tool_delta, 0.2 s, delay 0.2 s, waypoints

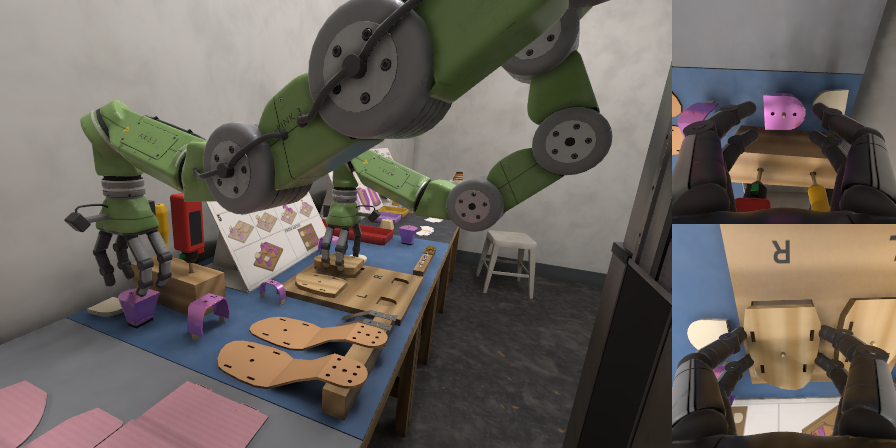R 27 306 803, 0 100 -1, -42 0 -91, 77, tips 18 -47 147, 18 45 147, -18 44 147, -18 -45 147. L -343 264 554, 0 100 0, -92 0 40, 62, tips 18 39 147, 18 -39 146, -18 -39 146, -18 39 146. Base. Camera 347, 1 26 97, 100 -4 0

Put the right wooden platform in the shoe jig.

R500500500500500500486t500516499i500473496m500473496r500529495 L500500504500500499499i500500501m500500501r500499500 B500500500
